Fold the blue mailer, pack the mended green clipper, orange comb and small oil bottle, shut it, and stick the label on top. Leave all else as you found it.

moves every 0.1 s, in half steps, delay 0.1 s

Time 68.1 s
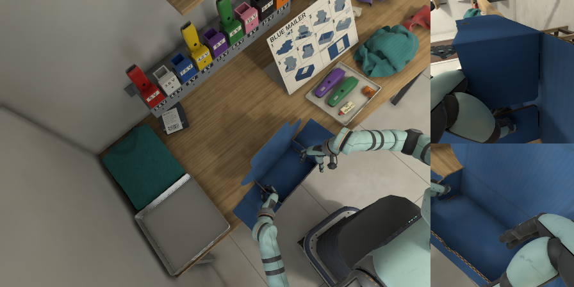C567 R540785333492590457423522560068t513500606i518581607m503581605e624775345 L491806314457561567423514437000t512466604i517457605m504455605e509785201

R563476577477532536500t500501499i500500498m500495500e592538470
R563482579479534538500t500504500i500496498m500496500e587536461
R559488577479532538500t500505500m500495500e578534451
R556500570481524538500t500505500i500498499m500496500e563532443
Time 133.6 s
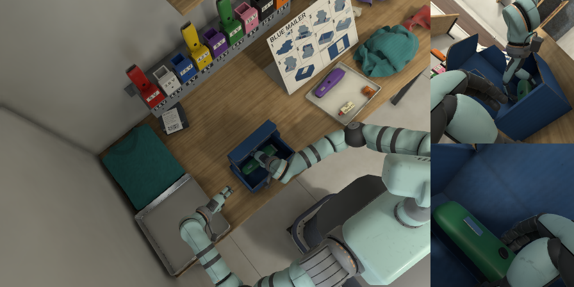C567 R487811347487598516438479576050t515507605i518570605m503571605e577765352 L455786304526591533445542428053t513494605i518428606m504428605e473765218

R506486498517500513500t498502500
R510478497530500524500t499503500i499497500m500497500
R508480497528500526500t499504500m500499500
R502486502524500522500t500512499i499493500m500496500
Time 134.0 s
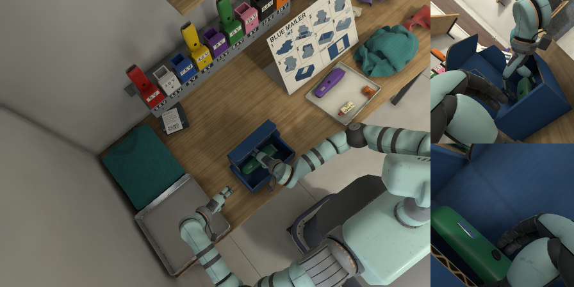C567 R488808348476592530441462571050t513508605i518569605m503571605e579766352 L455786304526591533445542428053t513494605i518428606m504428605e473765218

R493490513519500516500t501521497i500488498m500494499
R488494519515500513500t502530493i500482496m500490498e488488499
R491496513509500507500t501519495i500489498m500494499e488488501
Rt499487502i500508502m500501501
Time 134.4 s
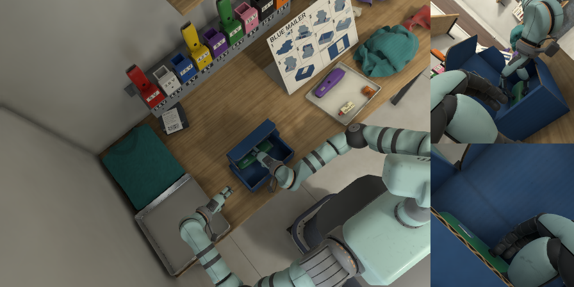C567 R486806351466584542447446565017t514529601i518554603m503563604e579767351 L455786304526591533445542428053t513494605i518428606m504428605e473765218

Rt498477504
hold
Rt500492501i500504500
Rt500499500
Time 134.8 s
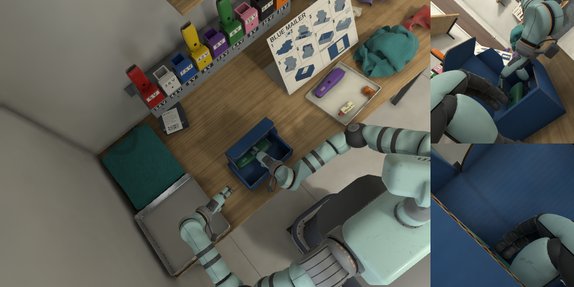C567 R485806351465584542447446565040t512512604i518565606m503565605e578766351 L455786304526591533445542428053t513494605i518428606m504428605e473765218

Rt500502500
hold
R504496500
R504496502
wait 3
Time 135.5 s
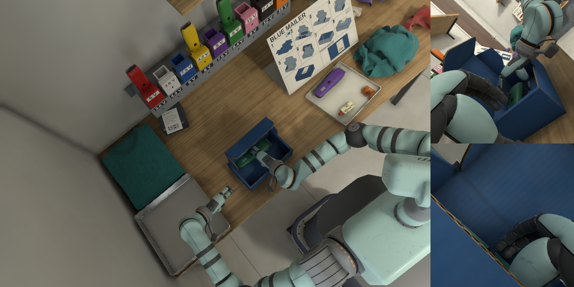C567 R486806351465584542447446565040t513513605i518565605m503565605e579766352 L455786304526591533445542428053t513494605i518428606m504428605e473765218

R502468502489500491500t500499500
R506438501476500480500t500498500i500502500m500502500
R525424484468498475500e504486520
R547424464468498475500t500499500i500501500m500501500e507502507
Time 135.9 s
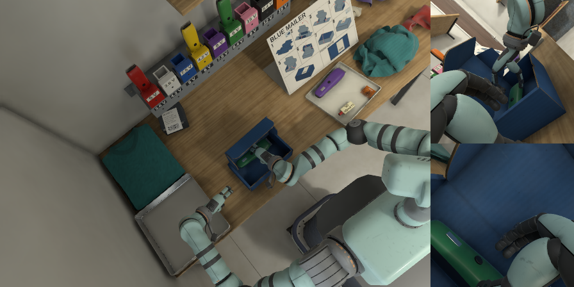C567 R487798351474591531442459571041t512512604i518566605m503566605e579764354 L455786304526591533445542428053t513494605i518428606m504428605e473765218

R568440446478498482500e519528490
R584460447491498491500t500502500i500498500m500498500e532548479
R593476484496498494500t500505500i500497500m500499500e554546498
R599490530496500494500t500502500i500498500m500498500e574534526
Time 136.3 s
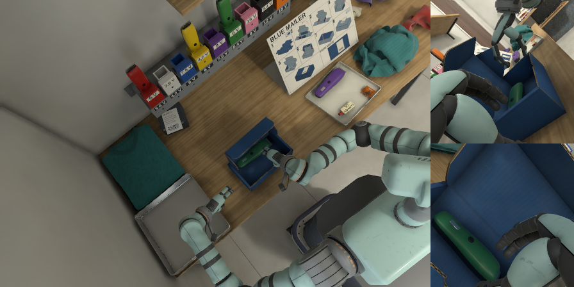C567 R502787340484597518436476573041t513512605i518566605m503566605e584770354 L455786304526591533445542428053t513494605i518428606m504428605e473765218

R608496563496500494500t500505500i500497500e596522548
R611498583496498494500t501509498i500494499m500496499e611508559
R596500594498498494500t500501500i500499500m500499500e610484565
R577502602498498494500t500505500i500496500m500497500e602464566
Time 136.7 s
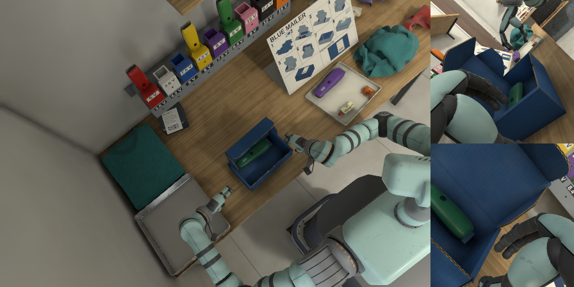C567 R525786355487598514434481573030t513519604i518561605m503564605e605775363 L455786304526591533445542428053t513494605i518428606m504428605e473765218

R569502605496498494500t500497501i500501501e599456558
R571502602496498496500t500499500i500499500e602454546
R584500591496498496500m500498500e611452531
R597502582496498496500t500501500i500498500m500498500e618450516
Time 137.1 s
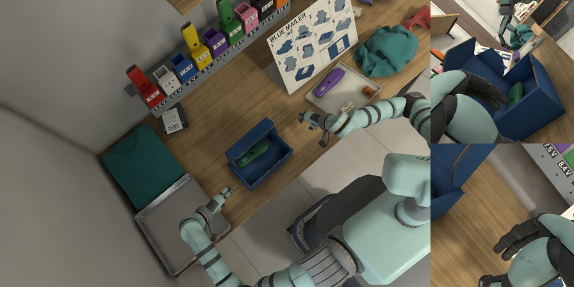C567 R540787377490599511432486572030t513518604i518561605m503562605e628766376 L455786304526591533445542428053t513494605i518428606m504428605e473765218

R607502577496498496500t500504500i500497500m500499500
R611500575496498494500t500501500i500498500m500499500
R608502573496498494500t500504499i500497499m500499500
R606504571496498496500t500509498i500494498m500496499
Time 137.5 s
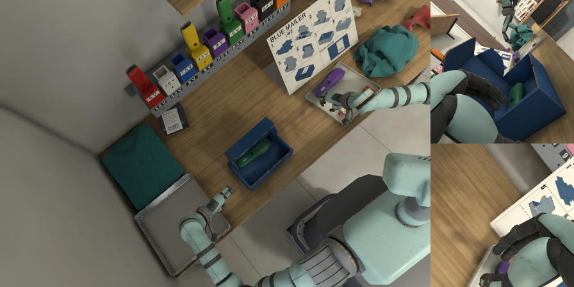C567 R564788395494600507430491571026t513520604i518558605m503560605e655753377 L455786304526591533445542428053t513494605i518428606m504428605e473765218

R602504564496496496500t500499500i501500500m500499500
R597504558498496494500t500504500i500497500m500499500
R591508551498498496500t500497501i500502501m500499501
R586510541496498496500t500502500i500499500m500499500
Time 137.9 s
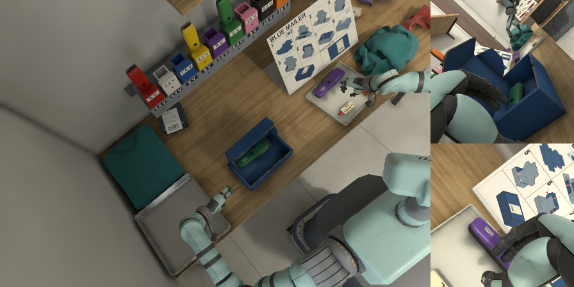C567 R586790409496600504428495569020t513524604i518555605m503558605e674738372 L455786304526591533445542428053t513494605i518428606m504428605e473765218

R585516533t501510497i500494498m500496499
R582520525498498496500t500499500i500501500m500499500
R582524517498498496500t500503500i500498500m500499500
R573524512498500496500t499495502i500502502m500500501
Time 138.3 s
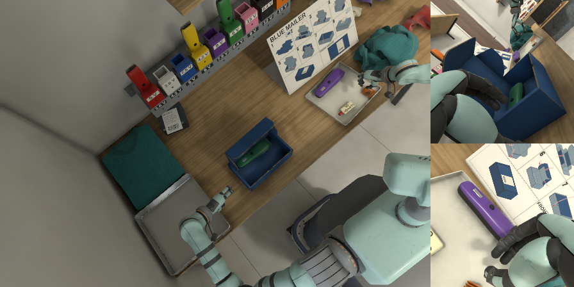C567 R604794416499600501427498568014t513528603i518553604m503556605e682727366 L455786304526591533445542428053t513494605i518428606m504428605e473765218

R545514506498500498500t500502500i500499500m500499500
Rt501510497i500494498m500496499
R502498498t500498500i500501500m500499500
Ri500502501
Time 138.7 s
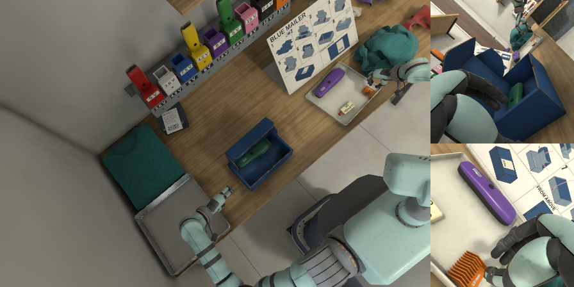C567 R612797417500600500427500568009t513531603i518551604m503554605e684722364 L456786304526591533445542428053t513494605i518428606m504428605e473765218

R500500498t499493502
R496520498500504500500
R492540501500510500500
R494546500
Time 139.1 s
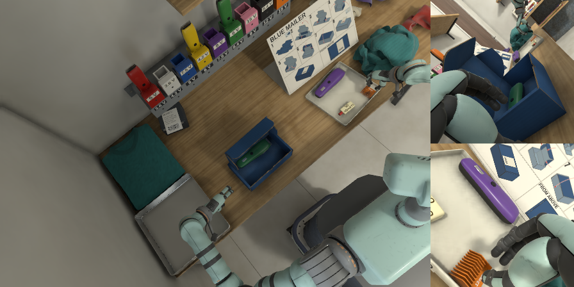C567 R611801417500600500428500570017t513525604i518554605m503554605e684724364 L455786304526591533445542428053t513494605i518428606m504428605e473765218

R498542498
R500532498500502500500
R500520498
R494512504
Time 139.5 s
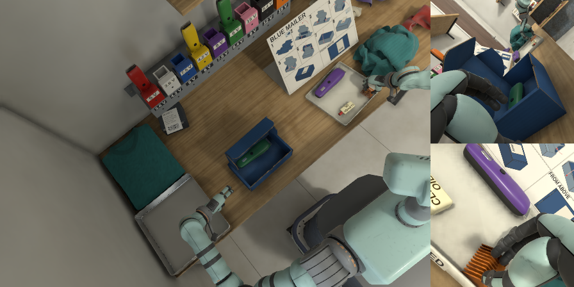C567 R610808417500600500430500572017t512524605i518554605m503554605e683734364 L455786304526591533445542428053t513494605i518428606m504428605e473765218

R487512511
R483512515i500502500
R483510517t502501500
R485510517i500504501
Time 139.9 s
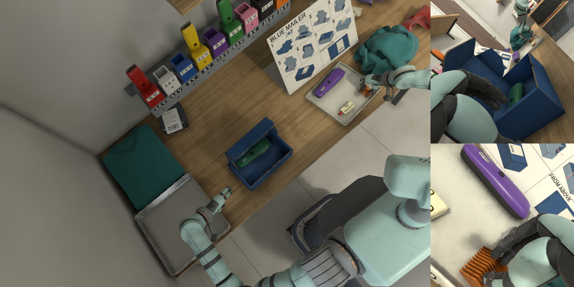C567 R607809420500600500430500572017t511524604i518551604m503554605e681737366 L455786304526591534445542428053t513494605i518428606m504428605e473765218

R487508515i500505502
R493498509t502501500i500506502 L502496500
R498486502t502498500i500509501m500504500
R502480500t502495500i500507500m500507500
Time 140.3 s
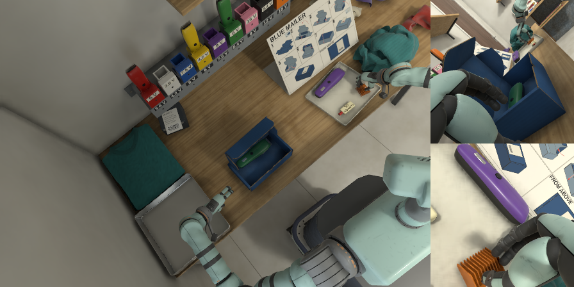C567 R605809422500600499430500572018t513524604i518556606m503554605e678739368 L455786304526591533445542428053t513494605i518428606m504428605e473765218

R504482498t500497500i500501500m500503500
R504484498t499493500i500504500m500506500
R502486498t499497500i500501500m500502500
R502486500t499492500i500506499m500507500
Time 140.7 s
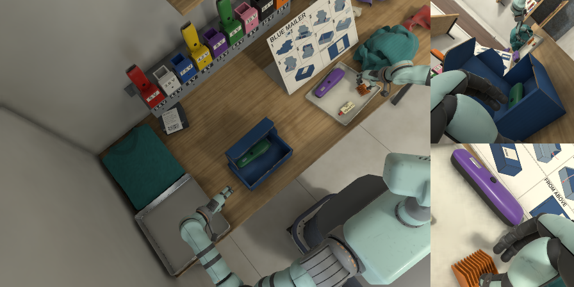C567 R605805422500600500430500572029t513519604i518561606m503561605e679736368 L455786304526591533445542428053t513494605i518428606m504428605e473765218

R502486500t500498500i500501500m500501500
R504488500t500494500i500506500m500506500
R504488500t500490500i500510500m500510500
Rt500489500i500510500m500511500
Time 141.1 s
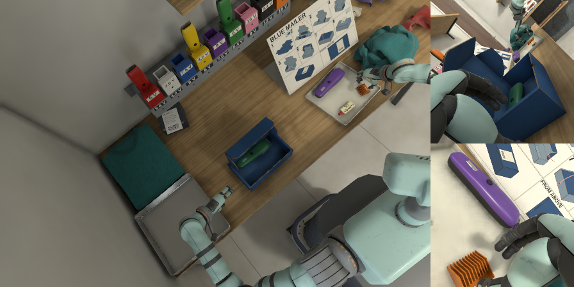C567 R606803423500600500430500572039t513514605i518566606m503565605e679734368 L455786304526591533445542428053t513494605i518428606m504428605e473765218

hold
hold
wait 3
R500496498
R500496496
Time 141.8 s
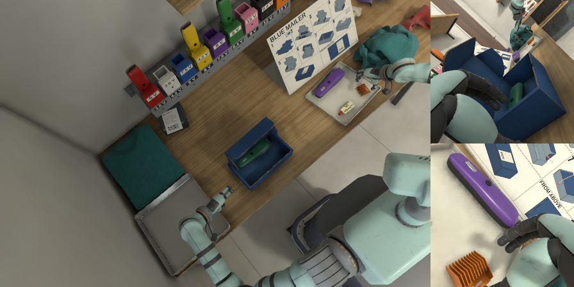C567 R606803423500600500430500572058t513504605i518574606m503575605e680734368 L455786304526591533445542428053t513494605i518428606m504428605e473765218

hold
hold
hold
R501498494500522500500
R501498490500542500500
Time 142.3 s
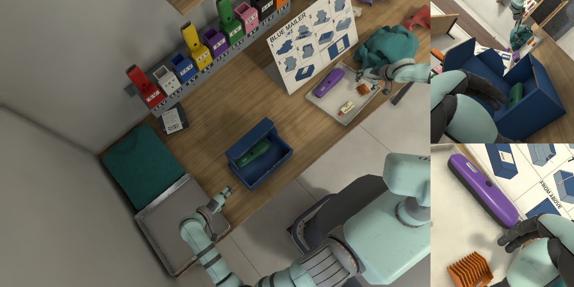C567 R605803423500600500430500572058t513504605i518574606m503575605e680734368 L455786304526591533445542428053t513494605i518428606m504428605e473765218

R501498492502548500500
R501502494502544500500
R502524496500526500500
R502544498
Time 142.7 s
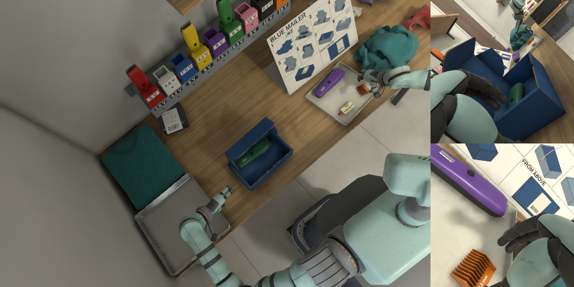C567 R606803421500600500457500590058t513504605i518574606m503575605e679739367 L455786304526591533445542428053t513494605i518428606m504428605e473765218

R500542500
R500530500t500503500i500498500m500497500
R502514498t500509500i500492500m500492500
Rt500512500i500489500m500488500
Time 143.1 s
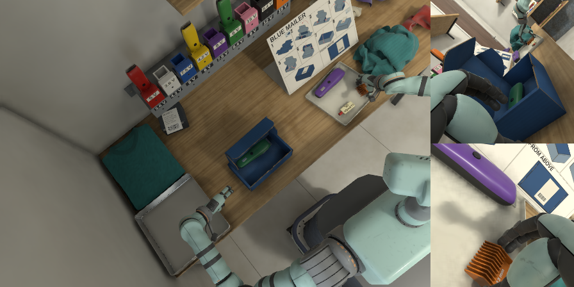C567 R606812421500600500460500592057t513504605i518574606m503575605e678746366 L455786304526591533445542428053t513494605i518428606m504428605e473765218

Rt500511500i500489500m500489500
Rt500504500i500498500m500499500
Rt500508499i500498499m500500499
R502502498t501512498i500496499
Rm500498499
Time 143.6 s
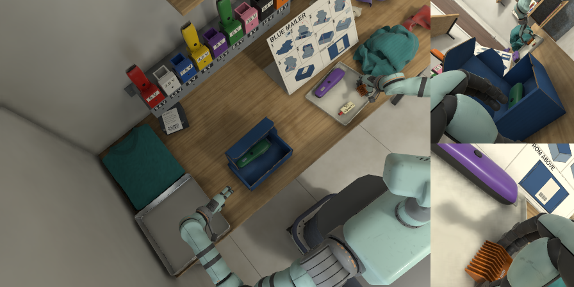C567 R606812421500600500460500592043t513511605i518567605m503567605e678746366 L455786304526591533445542428053t513494605i518428606m504428605e473765218

Rt501512499i500493500m501495500
hold
hold
R502490498i500493499
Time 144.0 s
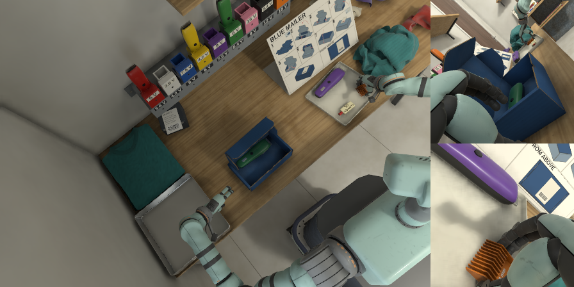C567 R606812421500600500460500592041t513512604i518567605m504567605e678746366 L455786304526591533445542428053t513494605i518428606m504428605e473765218

R502478498
R500460496
R496444494
R491426493
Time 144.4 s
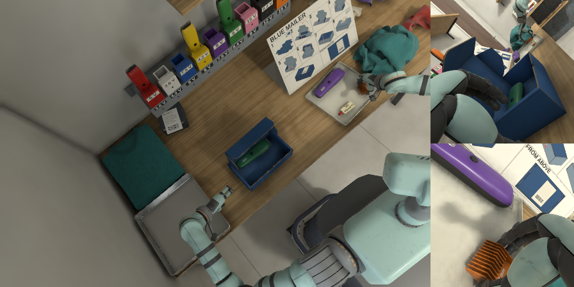C567 R606808421500600500460500592041t513512605i518566605m504566605e678743366 L455786304526591533445542428053t513494605i518428606m504428605e473765218

R491420491
R495446492
R498480496
hold
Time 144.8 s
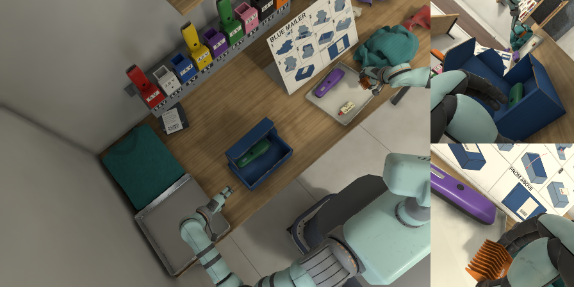C567 R604794419500600500460500592041t513512605i518566605m504566605e680734368 L455786304526591533445542428053t513494605i518428606m504428605e473765218

hold
hold
hold
R452486482502482500500
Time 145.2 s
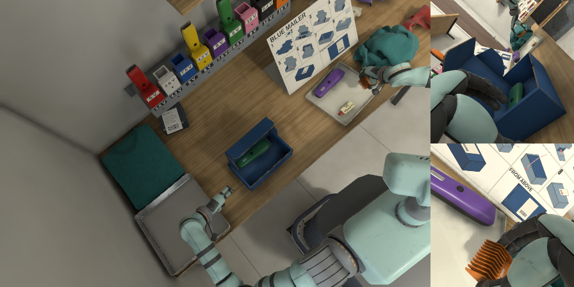C567 R604794419500600500460500592041t513512605i518566605m504566605e680734368 L455786304526591533445542428053t513494605i518428606m504428605e473765218

R405476462504464502500
R389476449504458502500
R393482441502458502500
R398486434502458502500
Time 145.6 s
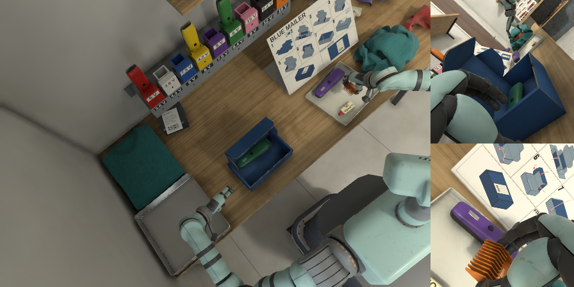C567 R584790411500600502439498579041t513512605i518566605m504566605e673740372 L455786304526591533445542428053t513494605i518428606m504428605e473765218

R404488428502458502500
R405490424502458502500
R403490424502456502500
R403492424504456504500
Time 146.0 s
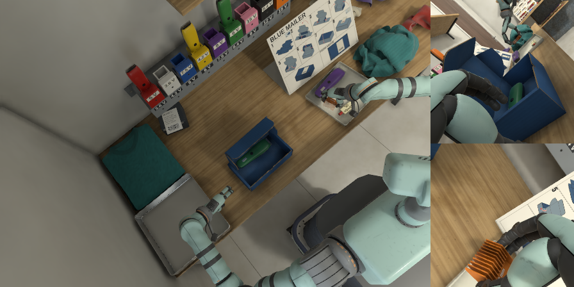C567 R562789395498600504417496555041t513512605i518566605m504566605e659748378 L455786304526591533445542428053t513494605i518428606m504428605e473765218

R405492422502458504500
R407492423502458502500
R411492421502458502500
R426492408502458502500
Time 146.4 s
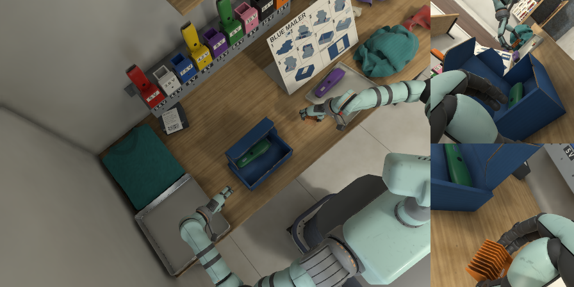C567 R541787378496600505403494525041t513512605i518566605m504566605e640754382 L455786304526591533445542428053t513494605i518428606m504428605e473765218

R439492395502458502500
R441494395502458504500
R436496403502460504500
R425496414502462502500
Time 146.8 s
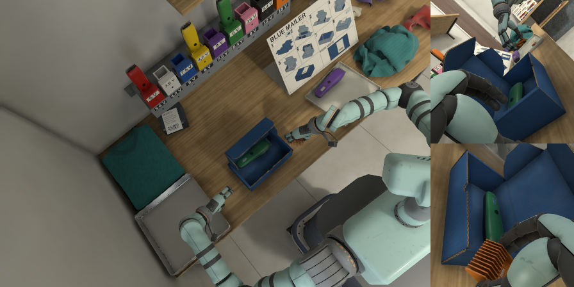C567 R526787356493600506400493493041t513512605i518566605m504566605e623757381 L455786304526591533445542428053t513494605i518428606m504428605e473765218

R411496423502462502500
R406498432502464502500
R408498435502464502500e400494460
R417498443502464502500
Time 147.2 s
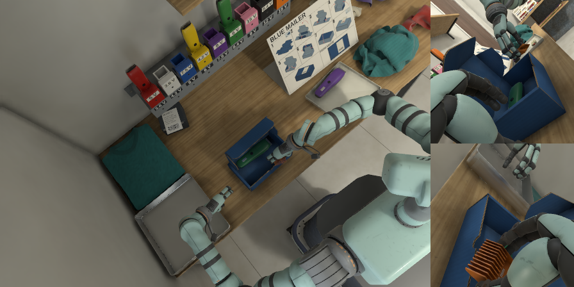C567 R506787339491599506407493465041t513512605i518566605m504566605e600756376 L455786304526591533445542428053t513494605i518428606m504428605e473765218

R426500456502466502500
R432512482500476504500t502512498m499495498
R438524501500488504500
R453538514500496502500
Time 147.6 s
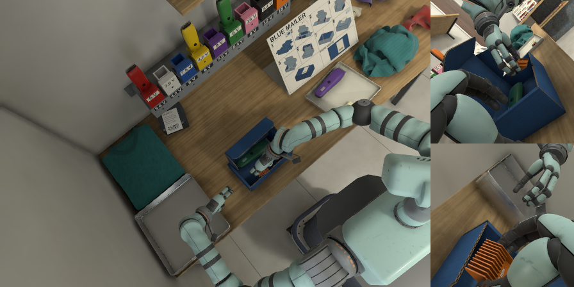C567 R489789332489599505417493445041t514512605i518566605m503566605e583753367 L455786304526591533445542428053t513494605i518428606m504428605e473765218

R469550517
R487560511
R500562506
R504556504
